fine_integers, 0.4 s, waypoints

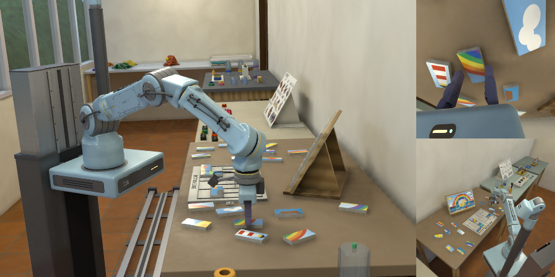R 707 -225 26, 0 0 -100, -37 93 0, 41. Base. Camera 1148 -1311 532, -44 86 -25, 90 44 -4
70659,-22480,2622,5853,-30856,44,4090,0,0,0

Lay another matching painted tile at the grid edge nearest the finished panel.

70650,-22482,1631,5854,-30870,52,2690,2,-2,2
